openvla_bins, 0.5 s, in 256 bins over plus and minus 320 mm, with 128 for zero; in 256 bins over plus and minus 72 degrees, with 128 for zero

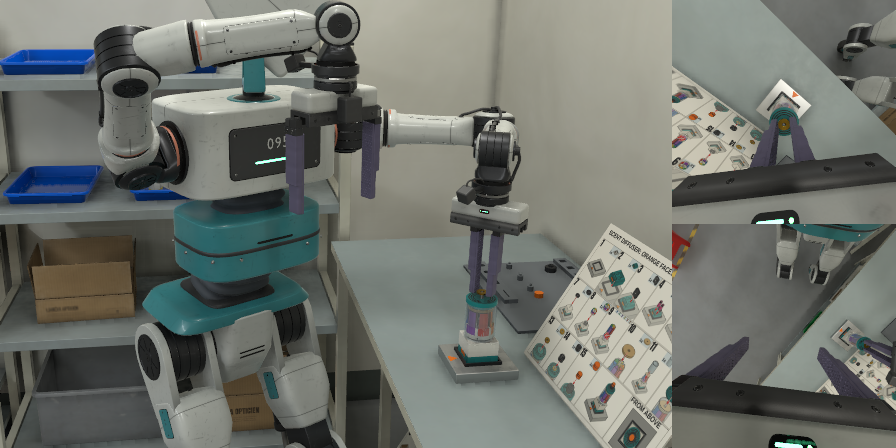R -4 -41 1228, -2 95 32, 78 -19 60, 128. L 270 115 1477, -2 95 32, -84 -19 50, 21. Base. Camera 1514, 1 -95 -31

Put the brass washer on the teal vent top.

128 128 128 128 128 128 255 128 132 129 128 128 128 72 128 128 128
